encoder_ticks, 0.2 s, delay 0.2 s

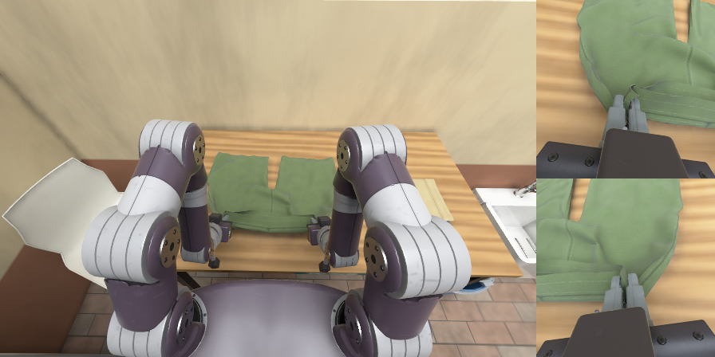R joints -7 22 49 131 1 -67 0, 365 -153 902, 70 8 -71, 12 -99 1, 9. L joints -6 28 43 133 0 -69 0, 373 154 899, 70 -8 -71, -12 -99 0, 8. Torso joints 736. Base. Camera 14 1 1603, 60 1 -80, 1 -100 0
1966,2299,2608,3540,2055,1284,2046,9,1978,2366,2535,3564,2044,1262,2043,8,736,0,0,2048

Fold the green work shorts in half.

1969,2303,2602,3534,2054,1295,2045,5,1980,2368,2528,3560,2043,1274,2043,5,736,-55,0,2048
